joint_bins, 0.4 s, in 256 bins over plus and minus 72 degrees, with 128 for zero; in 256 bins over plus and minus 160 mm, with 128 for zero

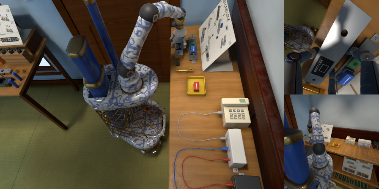R joints -35 32 16 99 -11 50 56, 384 351 40, 0 0 -100, 100 -1 0, 73, tips 0 -44 146, 37 23 146, -39 24 146. Torso joints 466. Base. Camera 362 -739 1097, -18 52 -84, 98 8 -16

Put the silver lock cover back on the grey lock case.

131 120 129 118 132 145 123 105 128 128 128 128 128 128 127 127 128 128 128 128 128
